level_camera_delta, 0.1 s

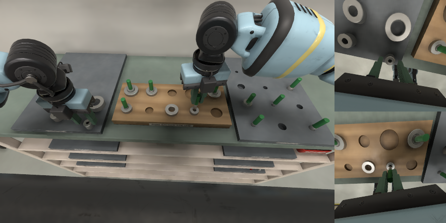R 92 343 278, 0 100 0, 99 0 15, 14. L -254 384 226, 0 100 0, 100 0 -3, 40. Base. Head 3 56. Camera 438, 0 83 56, 100 0 0

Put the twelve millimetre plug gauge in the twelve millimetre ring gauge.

R500508500500500500486 L500509500500500500500 B500500500
